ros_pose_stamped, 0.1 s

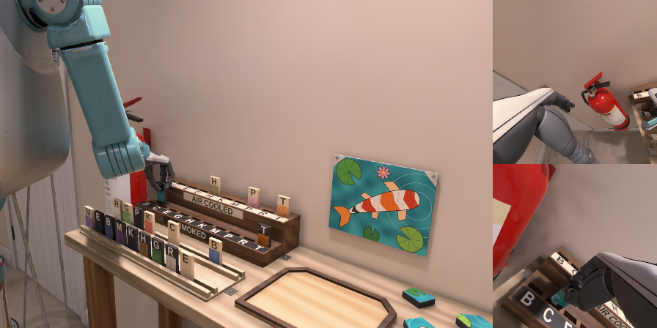R 471 -263 94, 15 -10 -98, 79 -58 18, 4, tips 15 36 124, 21 54 126, 4 56 125. L 409 -20 442, 0 0 -100, -100 0 0, 96, tips 15 12 123, 21 -106 124, 4 -106 125. Base. Camera -699 -619 489, 96 8 -26, 9 -100 3
right_pose: {position: {x: 0.4705, y: -0.2634, z: 0.0943}, orientation: {x: 0.889, y: 0.449, z: 0.046, w: 0.080}}
right_gripper: {position: 0.0040}
right_thumb: {thumb_x: 0.0150, thumb_y: 0.0363, thumb_z: 0.1241}
right_index: {index_x: 0.0209, index_y: 0.0544, index_z: 0.1260}
right_middle: {middle_x: 0.0045, middle_y: 0.0561, middle_z: 0.1250}
left_pose: {position: {x: 0.4091, y: -0.0200, z: 0.4423}, orientation: {x: 0.707, y: -0.707, z: 0.000, w: 0.000}}
left_gripper: {position: 0.0960}
left_thumb: {thumb_x: 0.0152, thumb_y: 0.0120, thumb_z: 0.1231}
left_index: {index_x: 0.0212, index_y: -0.1057, index_z: 0.1242}
left_middle: {middle_x: 0.0041, middle_y: -0.1062, middle_z: 0.1253}
base: {forward: 0.0000, left: 0.0000, turn_left: 0.000}

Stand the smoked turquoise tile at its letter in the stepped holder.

right_pose: {position: {x: 0.4704, y: -0.2635, z: 0.0887}, orientation: {x: 0.893, y: 0.441, z: 0.049, w: 0.081}}
right_gripper: {position: 0.0005}
right_thumb: {thumb_x: 0.0171, thumb_y: 0.0539, thumb_z: 0.1176}
right_index: {index_x: 0.0205, index_y: 0.0415, index_z: 0.1207}
right_middle: {middle_x: 0.0040, middle_y: 0.0512, middle_z: 0.1222}
left_pose: {position: {x: 0.4091, y: -0.0200, z: 0.4425}, orientation: {x: 0.707, y: -0.707, z: 0.000, w: 0.000}}
